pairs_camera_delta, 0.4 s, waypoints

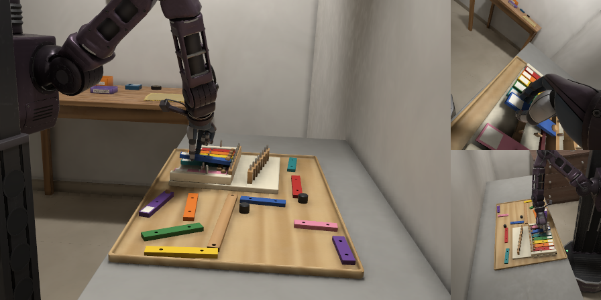R -80 9 1198, -13 95 28, 13 -27 96, 19, tips 12 22 105, 20 53 106, 5 54 105, -9 34 50, -18 35 43. Base. Camera 401, 4 -96 -27

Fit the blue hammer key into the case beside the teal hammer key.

position x=-2 y=+4 z=+1 rotation rx=-0.5 ry=+2.8 rz=-0.5 grip=-15 thumb thumb_x=+1 thumb_y=+11 thumb_z=-2 index index_x=-1 index_y=-5 index_z=-2 middle middle_x=-1 middle_y=-4 middle_z=-1 ring ring_x=+0 ring_y=+0 ring_z=+0 little little_x=+1 little_y=-1 little_z=+1 | base forward=+0 left=+0 turn_left=+0.0
